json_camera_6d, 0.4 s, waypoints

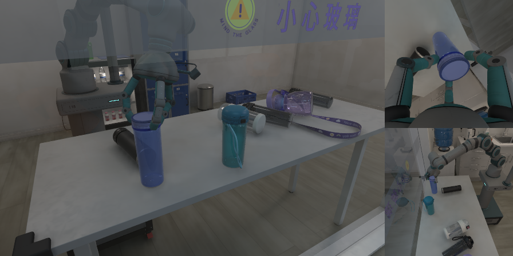R -117 -24 645, -17 97 15, -60 2 -80, 73, tips 0 -36 178, 45 26 180, -43 25 180. Camera 434, -2 -92 -40
{"arm": {"position": [-0.117, -0.024, 0.645], "rotation": [0.781, 0.228, -0.582, -0.602, 0.021, -0.799], "gripper": 0.073, "thumb": [0.000, -0.036, 0.178], "index": [0.045, 0.026, 0.180], "middle": [-0.043, 0.025, 0.180]}}

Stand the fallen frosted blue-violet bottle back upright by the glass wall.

{"arm": {"position": [-0.090, -0.026, 0.648], "rotation": [0.918, 0.135, -0.374, -0.386, 0.077, -0.919], "gripper": 0.058, "thumb": [0.000, -0.035, 0.177], "index": [0.039, 0.024, 0.178], "middle": [-0.037, 0.023, 0.178]}}
